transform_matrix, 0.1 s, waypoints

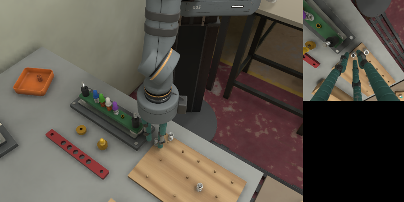R 511 -164 50, 0 0 -100, -79 62 1, 31. Base. Camera 940 -192 737, -64 2 -77, 3 100 0
matrix: -0.615 -0.788 -0.005 0.511 -0.788 0.615 0.004 -0.164 0.000 0.006 -1.000 0.050; gripper: 0.031
base: 0.000 0.000 0.000

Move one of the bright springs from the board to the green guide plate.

matrix: -0.613 -0.790 -0.002 0.511 -0.790 0.613 0.008 -0.164 -0.005 0.007 -1.000 0.036
